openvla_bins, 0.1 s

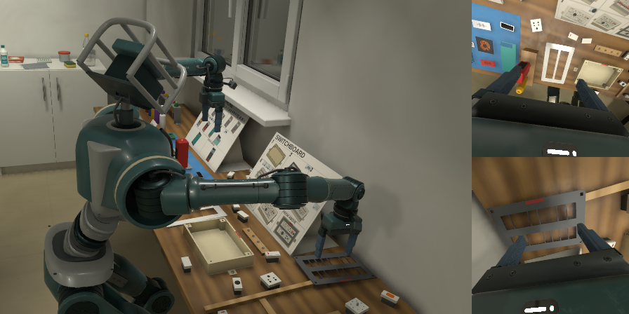R 294 284 1310, -16 92 35, -91 0 -41, 101. L -88 -121 1553, -8 92 39, 41 38 -83, 110. Base. Camera 814, 9 -92 -38

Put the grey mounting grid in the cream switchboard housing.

130 125 135 127 130 129 235 128 128 128 128 128 128 255 128 128 128
